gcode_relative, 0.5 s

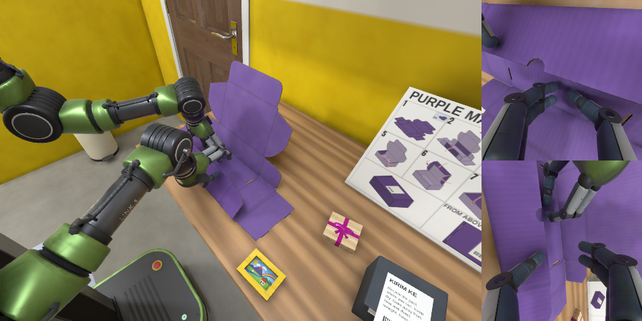R 468 -57 901, 79 20 -58, 59 0 80, 50, tips 0 -34 145, 12 33 146, -12 33 146. L 516 32 845, 21 -39 -89, -2 91 -41, 12, tips 0 15 145, 12 -14 147, -12 -14 147. Base. Camera 247 -448 1371, 42 56 -71, 78 -63 -3

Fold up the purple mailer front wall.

T1 G91 G1 X-67.8 Y1.5 Z18.0 A0.0 B0.0 C0.0 S59.6
T1 M100 (thumb) 0.0 1.0 -0.1
T2 G91 G1 X0.1 Y0.0 Z0.0 A0.0 B0.0 C0.0 S42.4
